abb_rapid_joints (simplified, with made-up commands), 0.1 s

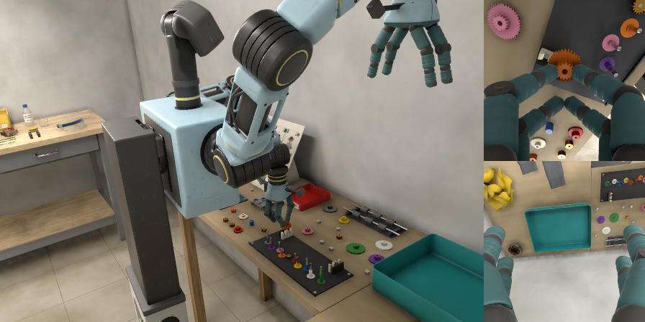R joints 10 144 10 77 -37 116 90, 327 -411 590, 0 0 -100, 0 100 0, 112, tips 19 -66 131, 19 66 131, -19 66 131, -19 -66 131. L joints 96 24 -123 120 -102 61 -54, 326 60 75, 1 0 -100, -89 -46 -1, 11, tips 19 14 131, 19 -13 131, -19 -8 129, -19 8 129. Torso joints 796. Base. Camera -249 -930 727, 39 85 -36, 89 -45 -8
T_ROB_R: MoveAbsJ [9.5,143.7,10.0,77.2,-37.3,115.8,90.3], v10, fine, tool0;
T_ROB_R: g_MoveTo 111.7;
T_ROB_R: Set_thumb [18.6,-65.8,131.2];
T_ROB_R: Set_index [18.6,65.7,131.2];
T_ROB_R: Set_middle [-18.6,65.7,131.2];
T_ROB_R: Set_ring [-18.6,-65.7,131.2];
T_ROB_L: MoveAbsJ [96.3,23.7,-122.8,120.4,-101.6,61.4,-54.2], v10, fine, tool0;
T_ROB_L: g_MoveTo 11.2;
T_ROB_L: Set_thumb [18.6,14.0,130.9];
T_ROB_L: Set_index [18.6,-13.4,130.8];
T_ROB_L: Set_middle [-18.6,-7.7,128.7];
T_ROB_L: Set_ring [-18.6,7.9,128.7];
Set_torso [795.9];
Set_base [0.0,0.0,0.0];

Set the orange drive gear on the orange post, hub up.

T_ROB_R: MoveAbsJ [9.8,143.4,9.8,77.9,-37.4,115.3,90.6], v30, fine, tool0;
T_ROB_L: MoveAbsJ [94.1,15.5,-121.4,122.8,-104.1,62.7,-52.3], v400, fine, tool0;
T_ROB_L: g_MoveTo 0.0;
T_ROB_L: Set_thumb [18.6,10.5,129.9];
T_ROB_L: Set_index [18.6,-7.1,128.9];
T_ROB_L: Set_middle [-18.6,-7.2,129.3];
T_ROB_L: Set_ring [-18.6,7.3,129.3];
Set_torso [798.7];
Set_base [0.0,0.1,0.0];
